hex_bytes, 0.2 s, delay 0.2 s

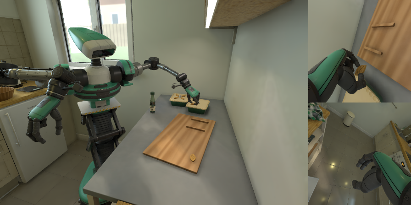R -373 312 476, 0 100 0, -51 0 -86, 40, tips 15 20 124, 24 74 125, 6 74 125, -10 40 66, -22 39 59. L 295 437 1081, 24 96 16, -54 0 84, 10, tips 17 -29 107, 18 -63 108, 6 -45 65, -10 -42 58, -22 -41 53. Base. Camera 540, 0 36 93, 100 0 0

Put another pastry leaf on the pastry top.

8008008008008008009698008008008008008008008008008008008008008008005E98DD8B38147EA83CFFF800800800800800800800800800800800800800800800800800800
